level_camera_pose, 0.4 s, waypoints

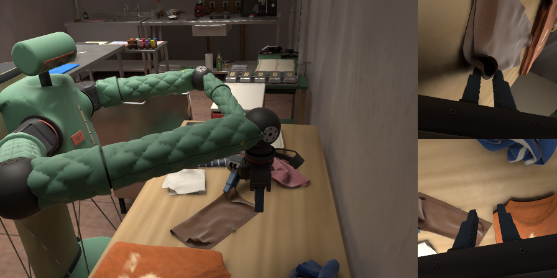R 102 533 681, 0 100 0, -10 0 -99, 30. L 37 713 983, -48 57 -66, -34 -82 -47, 19. Base. Camera 746, -2 46 89, 100 4 0
R525633420500600500490500401030 L509678496452557434466418453019 B500500500

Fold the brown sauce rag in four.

L509678496452558434466418453010
